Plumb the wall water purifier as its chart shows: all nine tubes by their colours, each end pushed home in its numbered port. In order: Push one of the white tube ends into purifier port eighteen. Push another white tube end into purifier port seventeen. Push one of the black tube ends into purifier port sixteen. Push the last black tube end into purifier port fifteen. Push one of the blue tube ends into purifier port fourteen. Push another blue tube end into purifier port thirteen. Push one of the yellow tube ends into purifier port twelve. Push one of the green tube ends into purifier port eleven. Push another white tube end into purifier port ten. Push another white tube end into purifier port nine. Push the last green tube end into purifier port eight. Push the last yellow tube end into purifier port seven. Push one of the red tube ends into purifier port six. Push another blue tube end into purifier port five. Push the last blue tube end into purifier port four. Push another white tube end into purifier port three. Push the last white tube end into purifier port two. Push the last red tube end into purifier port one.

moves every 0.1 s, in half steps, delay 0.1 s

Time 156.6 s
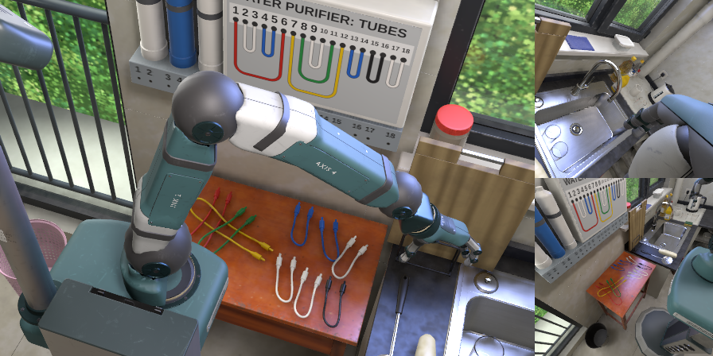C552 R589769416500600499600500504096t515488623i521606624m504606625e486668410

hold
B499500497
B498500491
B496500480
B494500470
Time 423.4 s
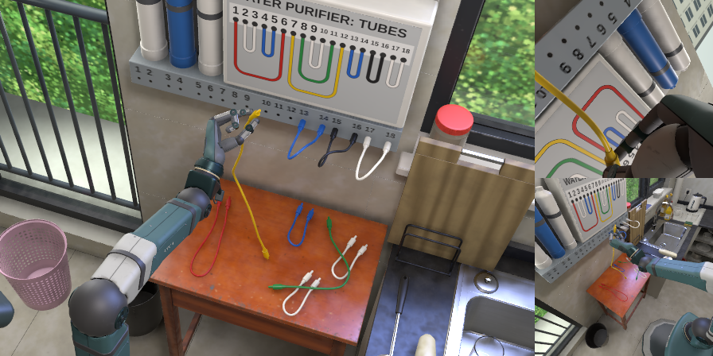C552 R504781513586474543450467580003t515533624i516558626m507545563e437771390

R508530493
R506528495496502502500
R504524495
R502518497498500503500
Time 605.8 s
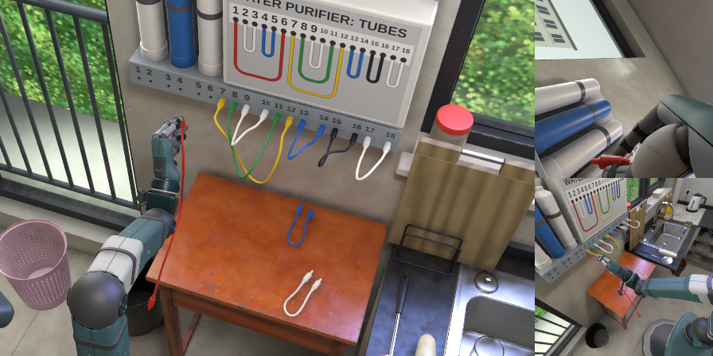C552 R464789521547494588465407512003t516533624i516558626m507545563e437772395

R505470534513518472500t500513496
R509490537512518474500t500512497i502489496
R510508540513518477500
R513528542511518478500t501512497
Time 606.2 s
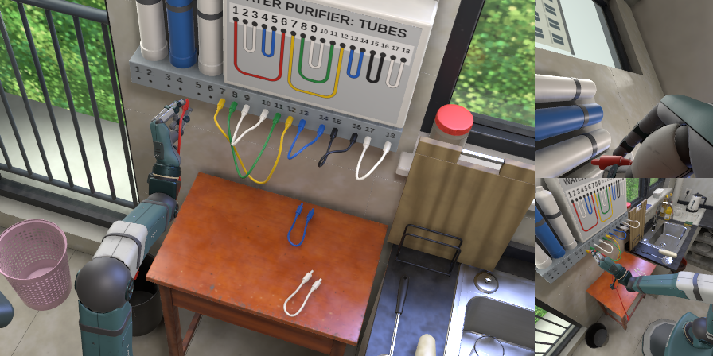C552 R466785527555479581452413510003t515533625i516558626m507545563e438773403

R515542544510518480500i502488496
R516550545510518483500
R516554545509516484500
R516556542507512488500
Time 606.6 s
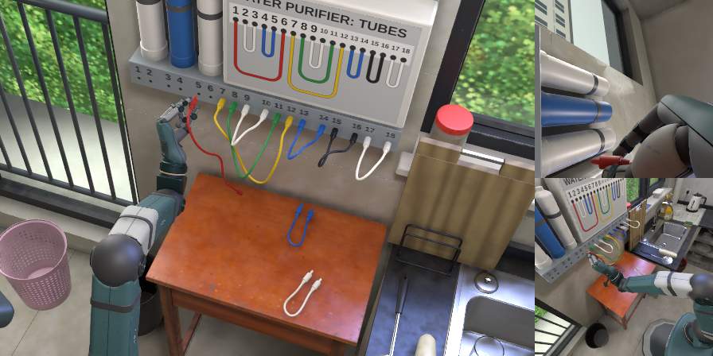C552 R470794537561464571441420511003t516533625i516558626m507545563e442781423

R515554536504510491500
R513548532505508494500
R511540528504508495500
R510532523501506496500
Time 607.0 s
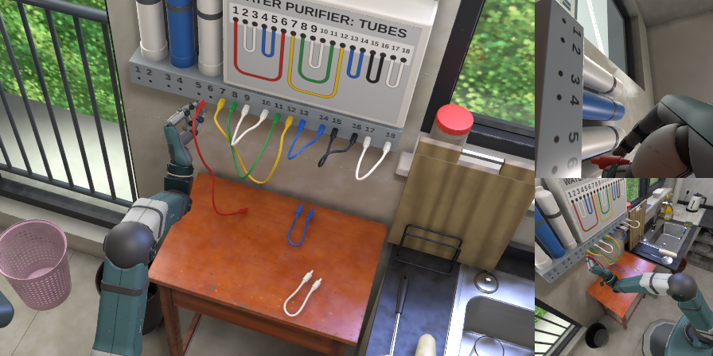C552 R473804543563459565437423513003t516533625i516558626m507545563e445790435

R508522516502504497500
R505514514501502498500
R503508512
R502504507
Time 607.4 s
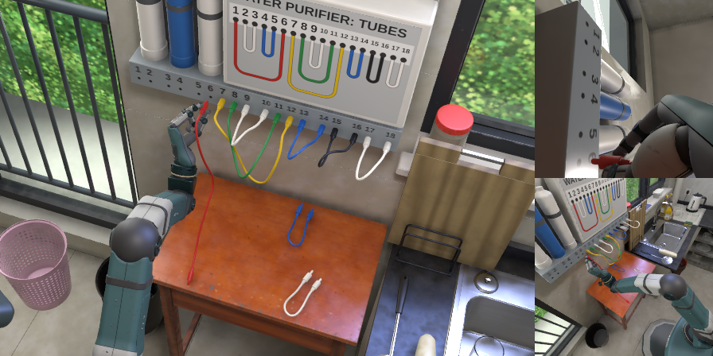C552 R474807546564457564436424513003t516533625i516558626m507545563e446793439

hold
R502500501
hold
hold
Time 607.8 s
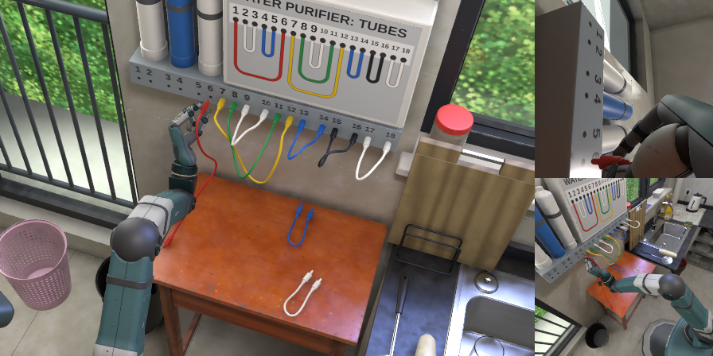C552 R474807547564457564436424513003t516533625i516558626m507545563e446793439

hold
hold
hold
hold
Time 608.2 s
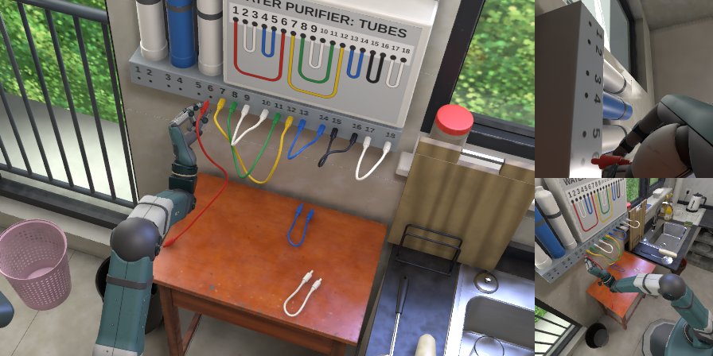C552 R474807547564457564436424513003t516533625i516558626m507545563e446793439

hold
hold
hold
hold
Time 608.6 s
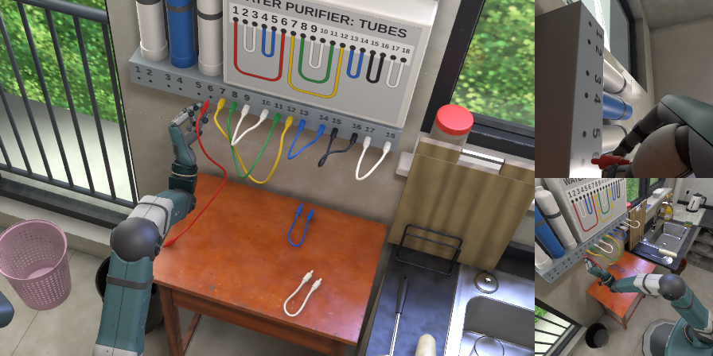C552 R474807547564457564436424513003t516533625i516558626m507545563e446793439

hold
hold
hold
R500500500
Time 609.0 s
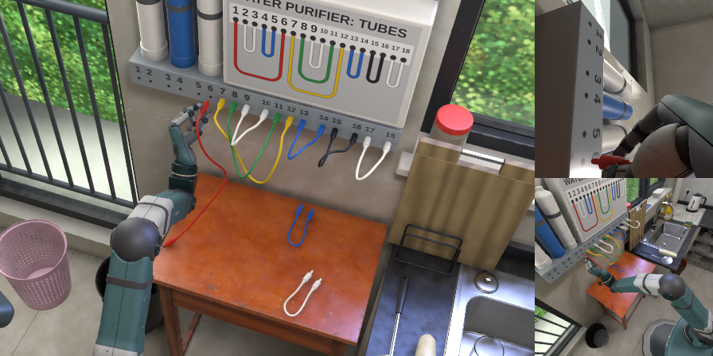C552 R474807547564457564436424513003t516533625i516558626m507545563e446793439

hold
hold
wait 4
R502498501
R504498505
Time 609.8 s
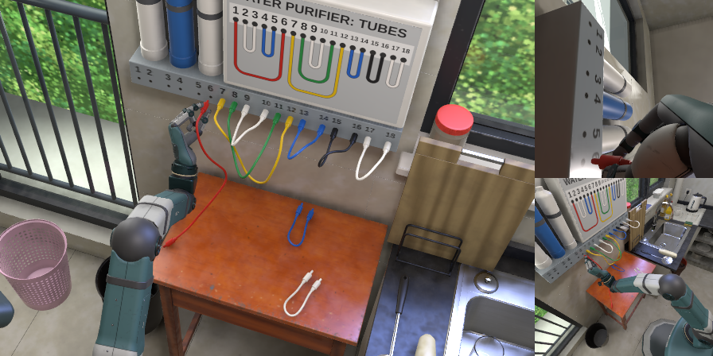C552 R474807547564457564436424513003t516533625i516558626m507545563e446793439

R506498509498504499500
R504500511498506496500
R504498511
R505498514
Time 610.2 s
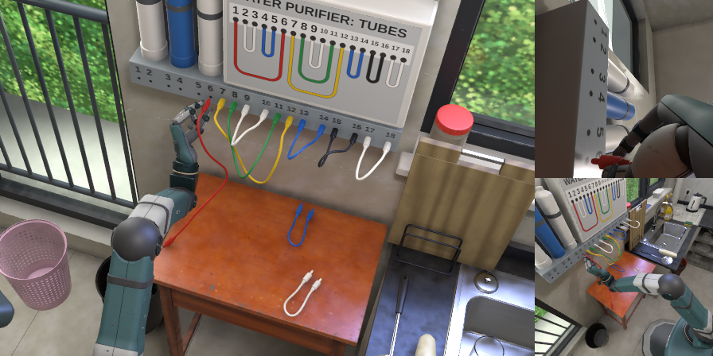C552 R475807548565457563436425515003t516533625i516558626m507545563e446794440

R506500515
R505502514
hold
Rt501515495i502486495
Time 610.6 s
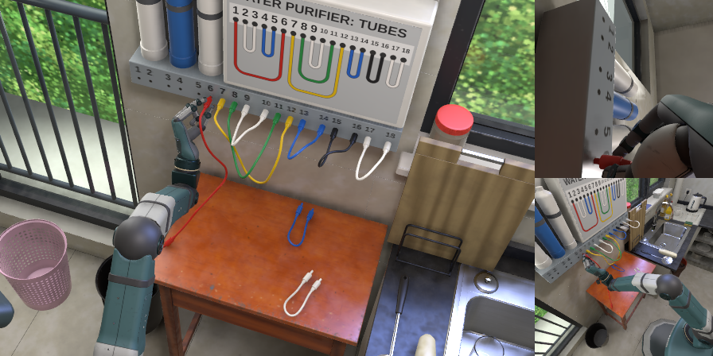C552 R476807551565457562435425516003t516533625i516558626m507545563e447796442

R502502504t502517494i503484494
Rt502519493i503482493
Rt502521492i504479491
Rt502523491i504477490
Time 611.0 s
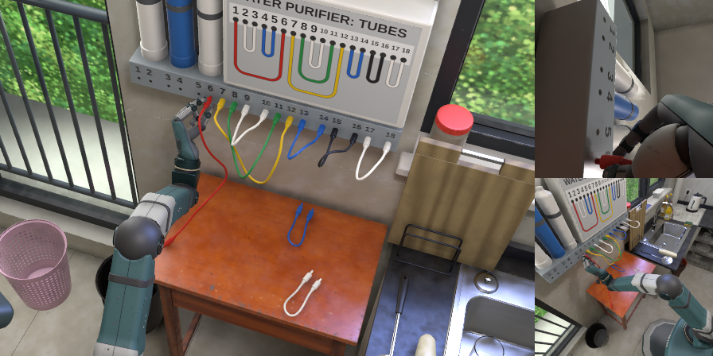C552 R476807551565457562435425516003t515534624i516558626m507545563e447796442

Rt503524491i505476490
hold
R504500505499498502500t504532485i507468483
R506500509499496504500t504535483i507466481
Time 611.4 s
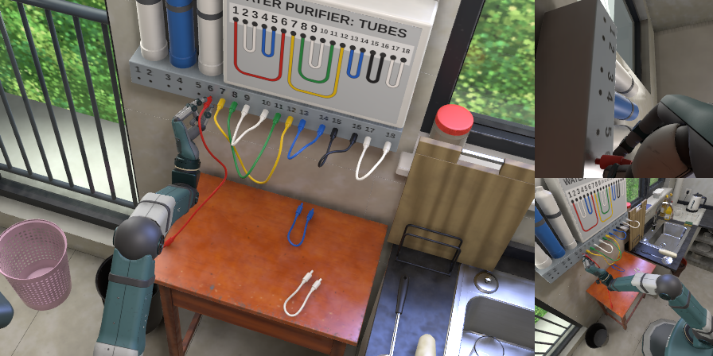C552 R476807551565457562435425516002t515534624i516557626m507545563e447796442

R506502512499494504500
R506504515
R508506516
R510506517500500500500
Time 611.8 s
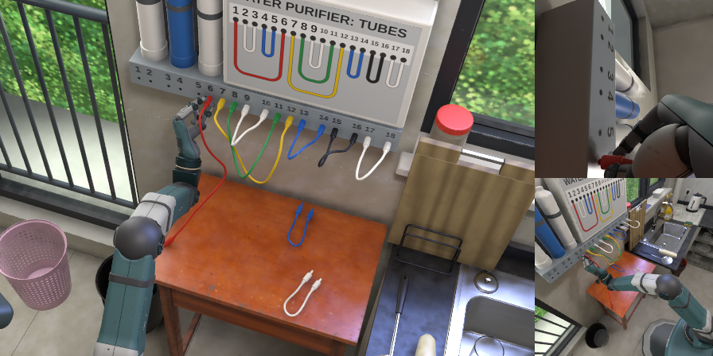C552 R477807552564458564437424514001t514535624i516557626m507545563e447797442

R510508517
R510508517
R509506512
Rt507533484
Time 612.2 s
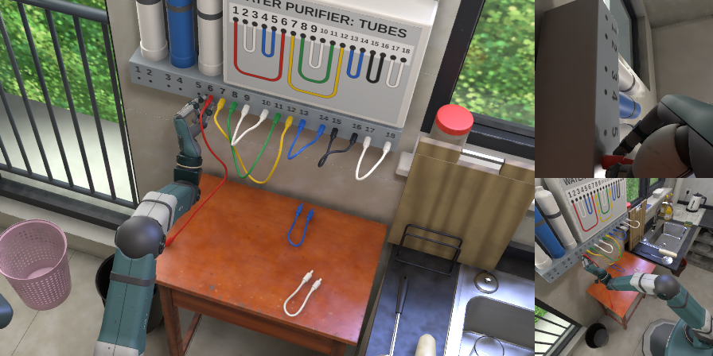C552 R477808554564457564437424513001t513535624i516558626m507545563e448798444

hold
hold
hold
hold
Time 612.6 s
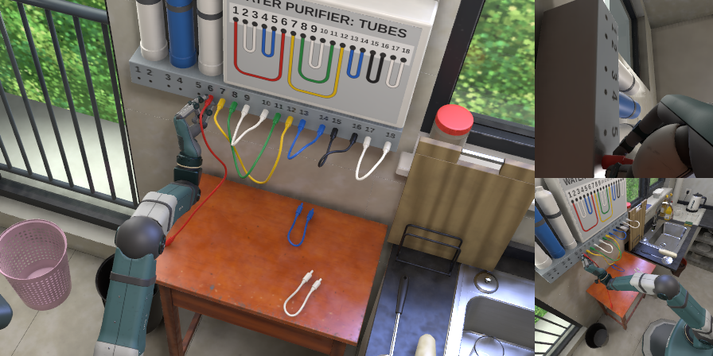C552 R477808554564457564437424513001t514535624i516558626m507545563e448798444

R506506502498498503500
R503506492498494506500t506526489i505473487
R503506492t502509498i502490497
Rt499499500i500501500
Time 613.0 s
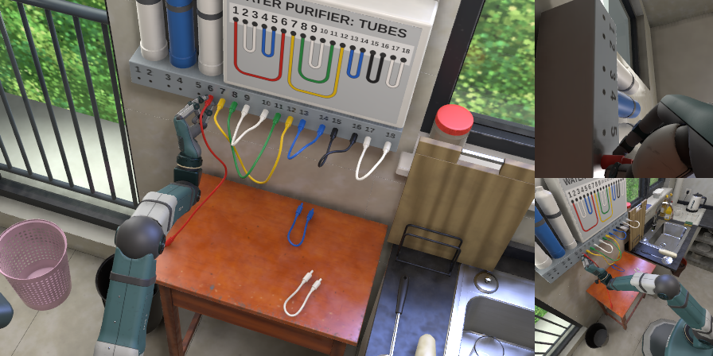C552 R477808553564459565438423512001t515535624i516558626m507545563e448797443

Rt498497500i499503500
Rt498495499i499504499
Rt500492500i499506499m500499505
Rt500494500i499505498m500499504
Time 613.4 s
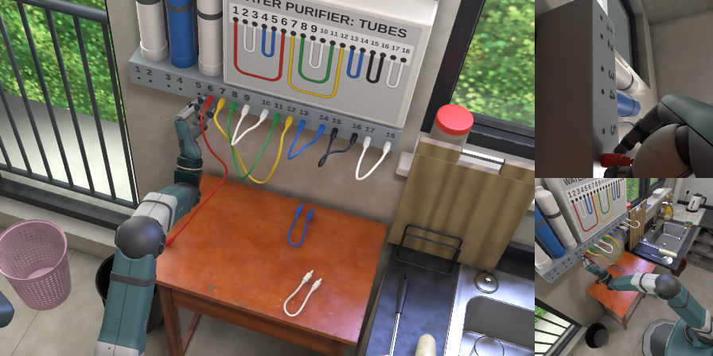C552 R477808553564460566438422512007t514533624i515563626m507545563e448797443

Rt501497500m500499508
R498500499t501499500i500501500
R492506491502496501500m499501506
R481512478500494503500t500498501m499501507
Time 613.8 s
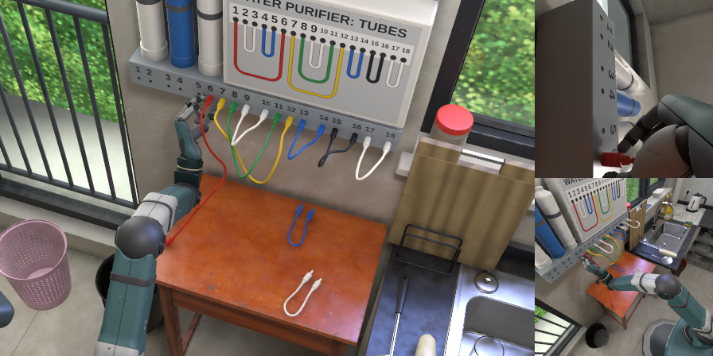C552 R477809552564460566438422512013t514527624i515568625m507543570e448797442

R472522461498492503500m500500504
R468528446494490505500t500501500m500500501
R478538430485482519500t501500500
R493542417477474533500t501502500m500500499
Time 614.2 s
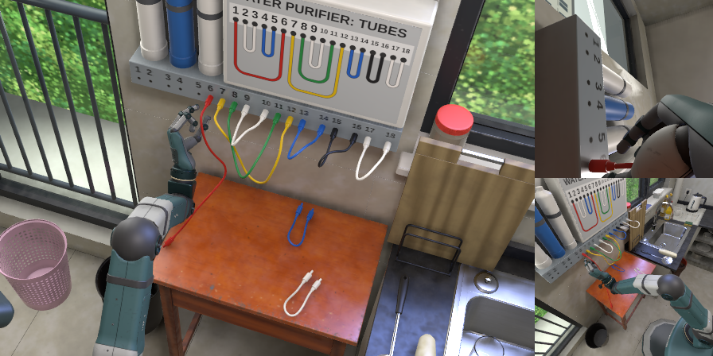C552 R471814544561464571441420510015t515526624i515568625m506544575e445791437

R506546406472470544500t500501500i500499500
R511550403470470553500t500501500
R521556406471474558500t500505499i500495499m500500499
R532560411471480561500t500501500i500499500m499500500
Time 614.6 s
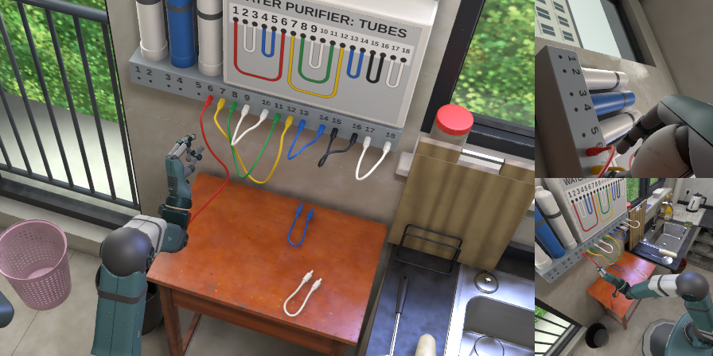C552 R471823528552493585462409515013t515527624i515567625m506544574e444782424

R546568422474488563500t500504499i500496499m500500499
R559576432476494567500t500498500i500501500m500500501
R575586447479502567500
R590592458483508565500m500500501
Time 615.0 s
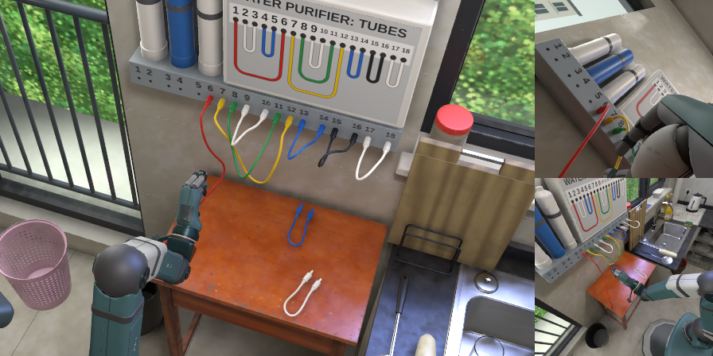C552 R478838512538528588503404529009t515530624i515564625m506543574e444776411

R599596465486514565500
R603596467489518564500
R603594467492520564500
R604596469496524565500
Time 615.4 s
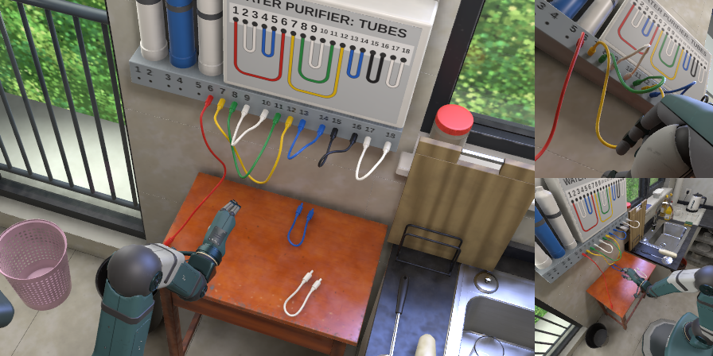C552 R495858504525550583547419535012t515528624i515566625m506543575e451778413

R607598475498526566500
R608596487499528564500
R608592509500526560500
R607586534501524556500
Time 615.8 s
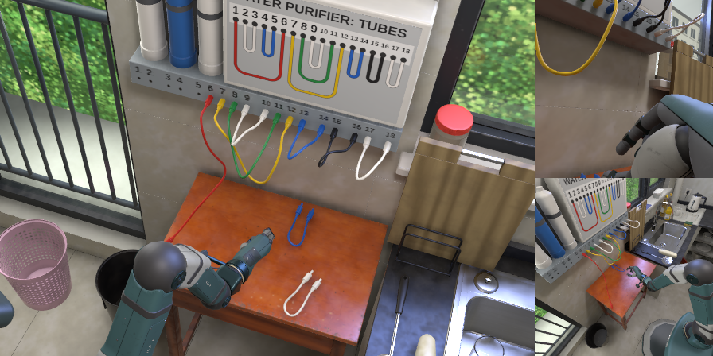C552 R517881500511560579586455522012t515528624i515566625m506543575e465786421

R602576560501520548500
R595562580501516541500
R584548588500512533500
R572540587499510527500
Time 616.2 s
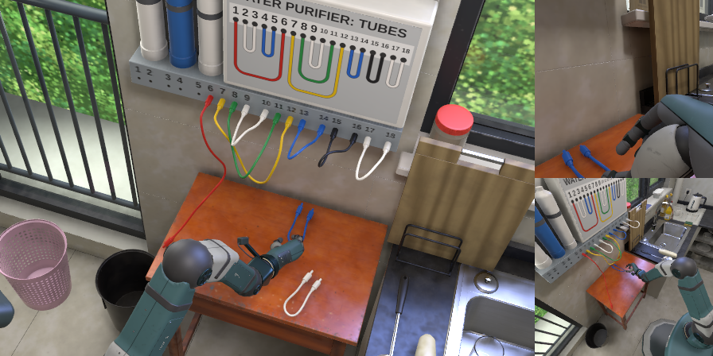C552 R534894511502561579598482511012t515528624i515566625m506543575e474796428

R558530576500508520500
R548524562501506516500
R536516545500504510500
R525512529500504507500
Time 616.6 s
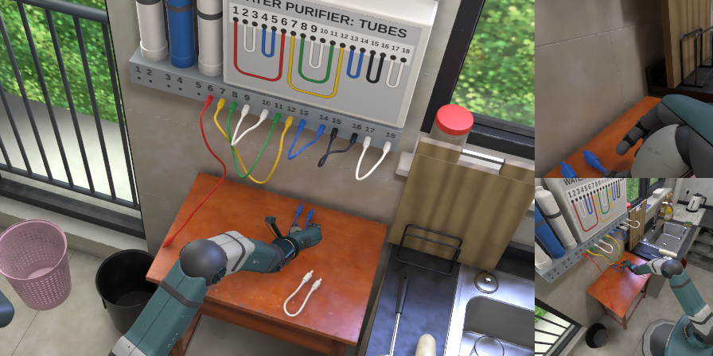C552 R545901527496560580600499505012t515528624i515566625m506543575e480808436

R514504515
R506502505
hold
hold
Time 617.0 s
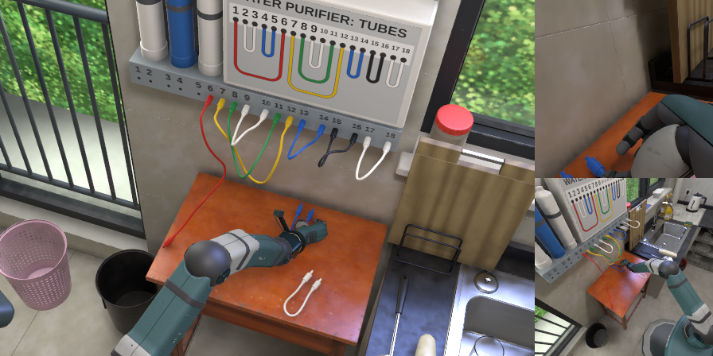C552 R549903531495560580600503504012t515528624i515566625m506543575e481812438

R503502510502500501500
R505508519t500498500i500502500
R509514532
R509520537500498500500
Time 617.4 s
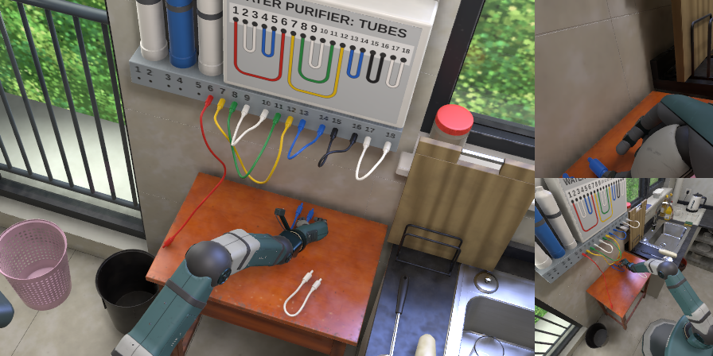C552 R550904534495560580600503504014t515527624i516567625m506544575e482815440

R508524536500498500500
R504528528500498500500
R502524517
R500518510
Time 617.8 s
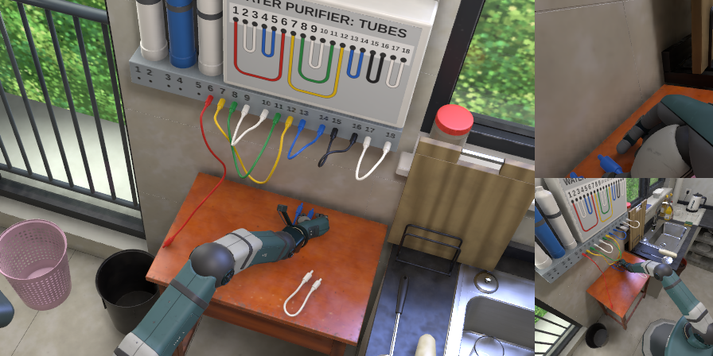C552 R551909540493560580600503506015t515526624i516568625m506544575e483821443

R500514507
R499510504
R500506503500500500500
Ri499500501
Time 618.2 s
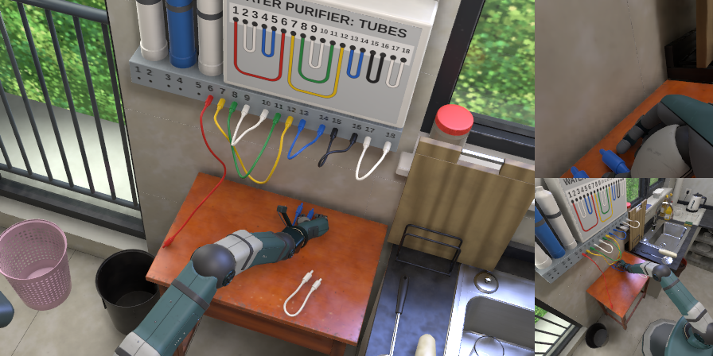C552 R551911541493560580600503506015t515526624i516567625m506544575e484824444

hold
Ri499501501
Rt500504500i500496500
Ri500495500
Rt500504500i500495500
Rt500504500i500494500
